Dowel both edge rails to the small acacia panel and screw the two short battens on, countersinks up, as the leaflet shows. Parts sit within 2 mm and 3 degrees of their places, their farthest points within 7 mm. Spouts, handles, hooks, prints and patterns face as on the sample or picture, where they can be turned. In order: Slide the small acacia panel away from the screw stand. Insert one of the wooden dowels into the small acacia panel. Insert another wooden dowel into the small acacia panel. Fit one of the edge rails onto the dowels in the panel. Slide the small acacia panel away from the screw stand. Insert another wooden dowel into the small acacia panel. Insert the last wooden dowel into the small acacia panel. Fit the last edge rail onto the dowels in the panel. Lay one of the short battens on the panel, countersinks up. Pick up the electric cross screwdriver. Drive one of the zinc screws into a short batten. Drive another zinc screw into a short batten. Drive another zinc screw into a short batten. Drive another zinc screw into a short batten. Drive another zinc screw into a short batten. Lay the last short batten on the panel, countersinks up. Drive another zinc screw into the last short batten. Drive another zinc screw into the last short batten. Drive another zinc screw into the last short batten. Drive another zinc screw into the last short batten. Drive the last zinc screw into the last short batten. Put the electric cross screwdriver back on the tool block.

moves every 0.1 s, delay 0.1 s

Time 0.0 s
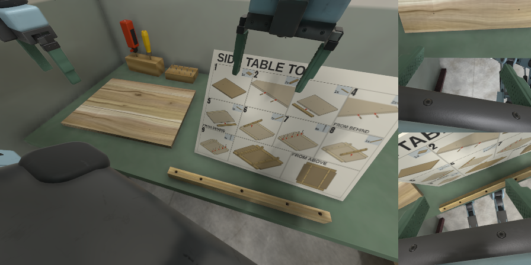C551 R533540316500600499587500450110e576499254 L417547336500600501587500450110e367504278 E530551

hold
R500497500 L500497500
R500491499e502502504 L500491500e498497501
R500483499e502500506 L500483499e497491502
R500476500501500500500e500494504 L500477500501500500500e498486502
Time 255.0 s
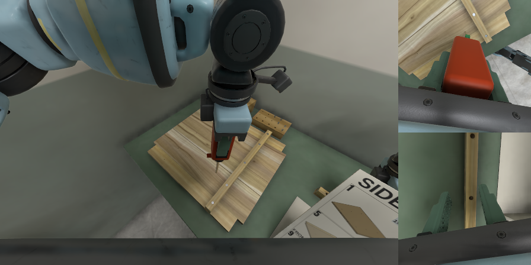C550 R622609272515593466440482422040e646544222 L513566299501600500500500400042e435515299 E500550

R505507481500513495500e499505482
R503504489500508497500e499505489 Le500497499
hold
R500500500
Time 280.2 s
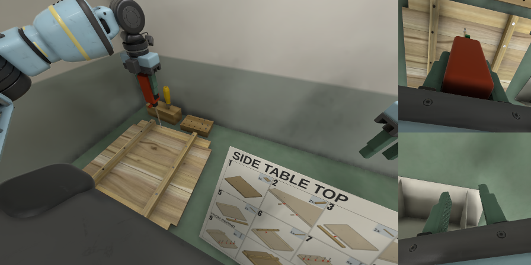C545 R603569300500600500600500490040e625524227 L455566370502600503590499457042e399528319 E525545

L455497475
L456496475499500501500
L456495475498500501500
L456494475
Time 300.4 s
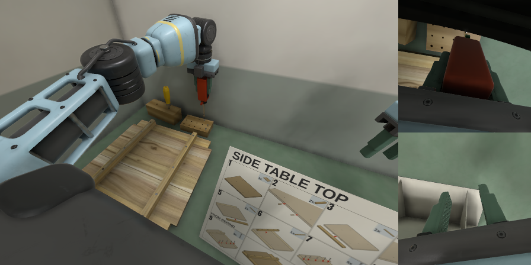C545 R602569300500600500600500490040e625524227 L507579393504600508590500457042e457532327 E525545

L500508499
L500506500e498499499
L500506499
L499506500
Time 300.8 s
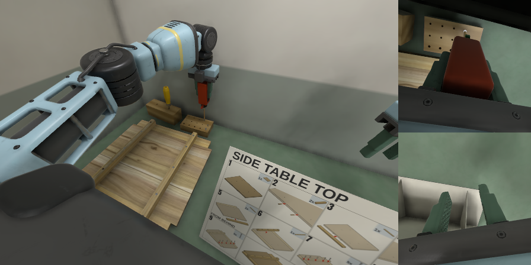C545 R603569300500600500600500490040e625524227 L507583392504600508590500457042e456533328 E525545

hold
L500506500
hold
hold
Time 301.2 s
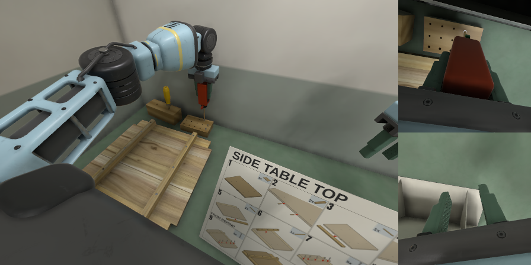C545 R603569300500600500600500490040e625524227 L507584392504600508590500457042e455533328 E525545

hold
hold
hold
hold
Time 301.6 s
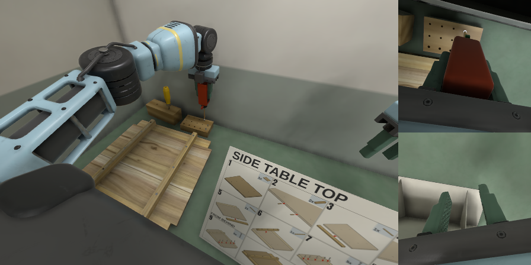C545 R603569300500600500600500490040e625524227 L507584392504600509590500457042e455533328 E525545

L499491500
L499478500
L500468500
L501470499
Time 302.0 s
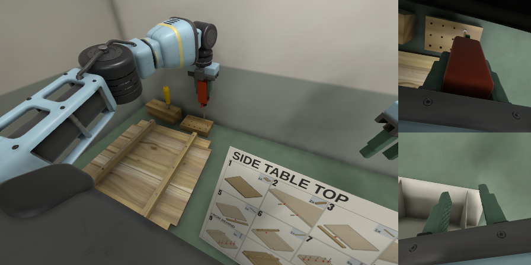C545 R603569300500600500600500490040e625524227 L507579392504600508590500457042e456531327 E525545

L500481499
hold
hold
hold
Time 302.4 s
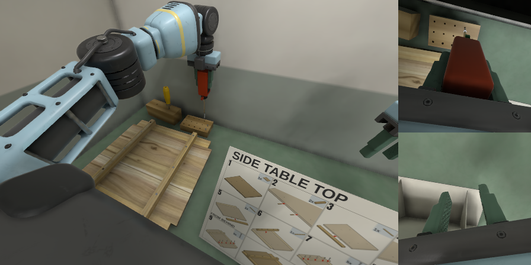C545 R603569300500600500600500490040e625524227 L507571392503600508590500457042e459528326 E525545

L484493499
L466486499499500500500
L454483500498500500500
Re500500500 L452485500e459490501
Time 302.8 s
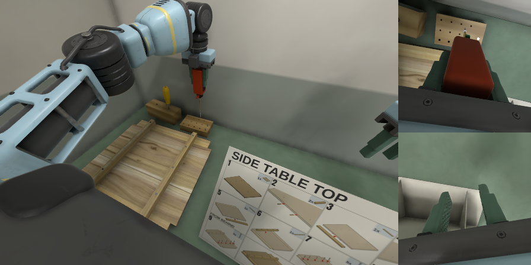C545 R602569300500600500600500490040e625524227 L499569392503600507590500457042e450526328 E525545

L451488500498500501500
L450491499
L449493500499500501500
L449497500498500501500
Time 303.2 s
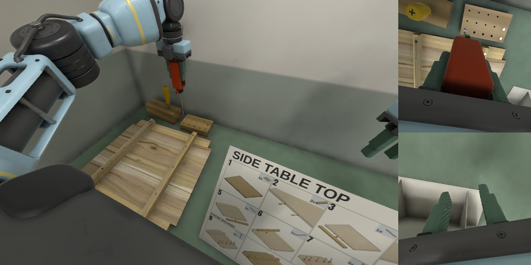C545 R602568300500600500600500490040e625523227 L478563392502600505590500457042e432523328 E525545

L449500500
L450502500498500501500e468501492
L449503499498500501500e471500493
L452505499e472503493
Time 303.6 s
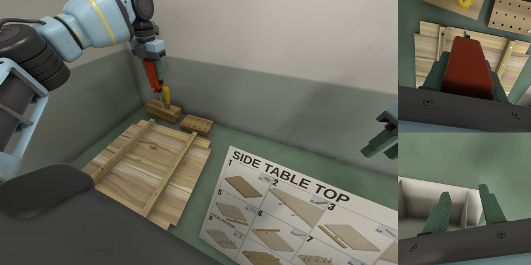C545 R602569300500600500600500490040e625523227 L455564392501600502590500457042e417524326 E525545

L464514500499500501500e479508494
L479518500
L492513500
L498503500
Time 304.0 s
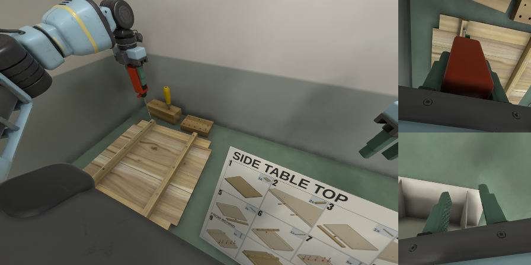C545 R603570300500600500600500490040e625524227 L440570393500600501590500457042e407528323 E525545

L500498500500500500500
hold
hold
L502503497
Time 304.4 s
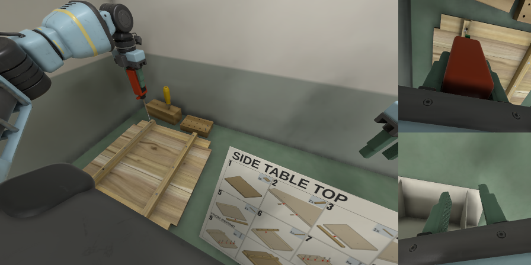C545 R603569300500600500600500490040e625524227 L439571393500600501590500457042e407528323 E525545

L503507495499500500500
L502511496
L501513498
L500515500
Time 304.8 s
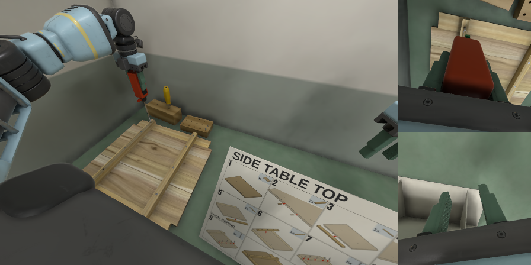C545 R603569300500600500600500490040e625524227 L440574391500600500590500457042e406530323 E525545

L500515500
L500513499
L500510500
L500508500
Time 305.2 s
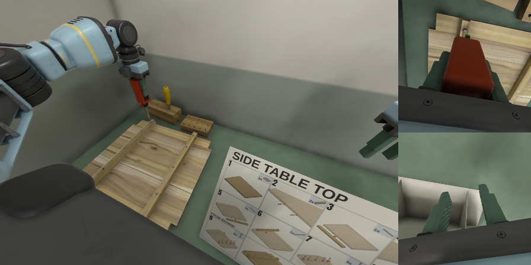C545 R603570300500600500600500490040e625523227 L440581391500600500590500456042e404533323 E525545

L500509500
hold
L500509500
L500510500499500500500
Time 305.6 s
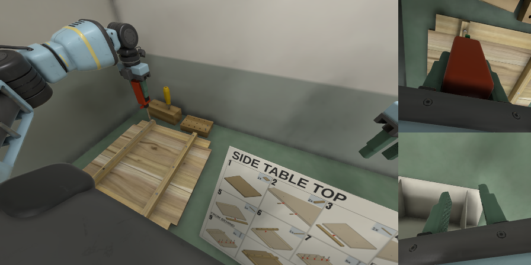C545 R603570300500600500600500490040e625524228 L440581392500600501590500457042e404533323 E525545

hold
L499510500
hold
L500510500
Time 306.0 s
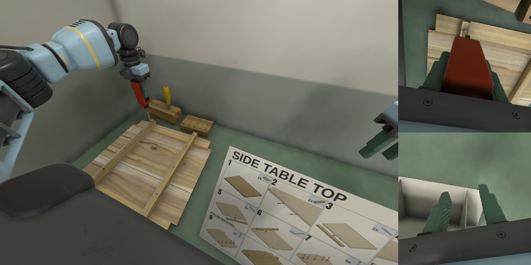C545 R603570300500600500600500490040e625524228 L440582392500600501590501457042e404533323 E525545

L500510500
L500511500
hold
hold
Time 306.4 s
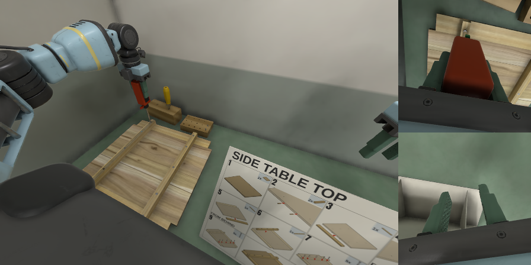C545 R603570300500600500600500490040e625524228 L440582392500600501590501457042e404534323 E525545

L500511500
hold
hold
L501511500
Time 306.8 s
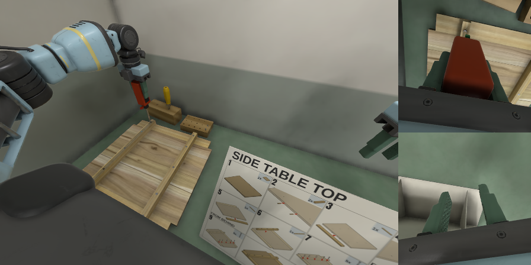C545 R603570300500600500600500490040e625524228 L440582392500600501591501458042e404534323 E525545

hold
L500511500
L500511500
L500511500
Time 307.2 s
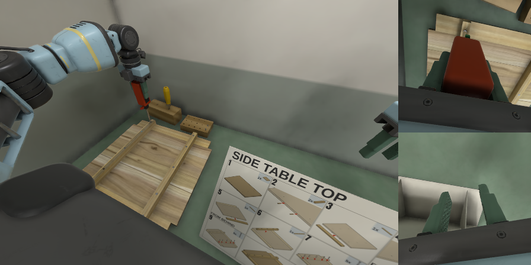C545 R603569300500600500600500490040e625524228 L440583392499600501591501458042e404534323 E525545

hold
L500512501
hold
hold
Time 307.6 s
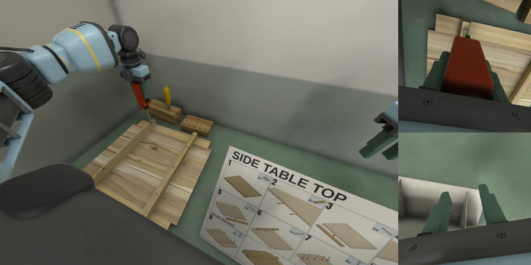C545 R603569300500600500600500490040e625524228 L440583392500600501591501458042e404534324 E525545

L501512500
hold
hold
hold
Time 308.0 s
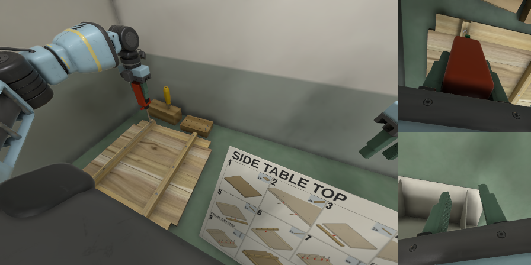C545 R603569300500600500600500490040e625524228 L440583392499600501591501458042e404534324 E525545

hold
hold
hold
hold
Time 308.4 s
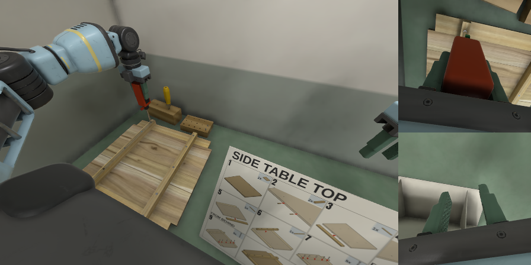C545 R603569300500600500600500490040e625524228 L440584392499600501591501458042e404534324 E525545

hold
hold
hold
L500501500
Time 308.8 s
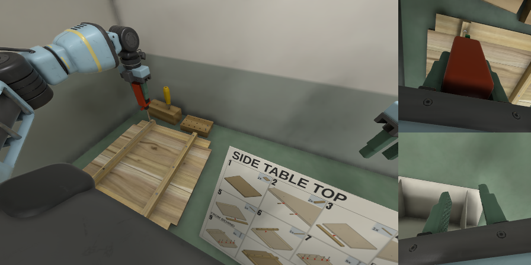C545 R603569300500600500600500490040e625524228 L440584392499600501591501458042e404534323 E525545

L502492500e502493501
L511482498
L524476495
L537482493
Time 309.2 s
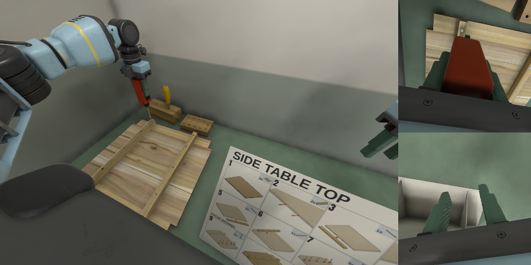C545 R602569300500600500600500490040e625523227 L443578390500600500590500457042e405531323 E525545

L548492492
L553497492e527495508
L554497491e530494508
L554497491e533495507
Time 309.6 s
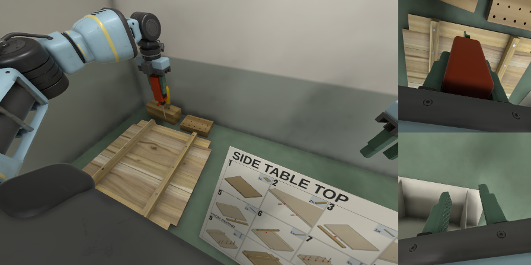C545 R603569300500600500600500490040e625523227 L464575387500600500590500457042e415529326 E525545

L553498491e535497506
L553496491e536497504
L553497491e540497503
L554497491
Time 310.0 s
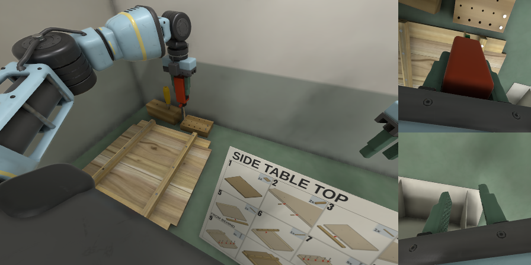C545 R603569300500600500600500490040e625523227 L487574383500600500590500457042e430527329 E525545

L552498492
L539507493
L524515496
L510512499
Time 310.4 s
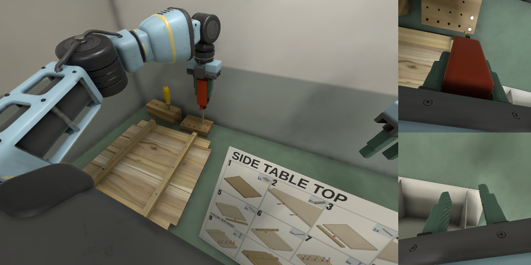C545 R603570300500600500600500490040e625523227 L507576379500600500590500457042e448528329 E525545

L502504500
hold
L500499499
L501500499
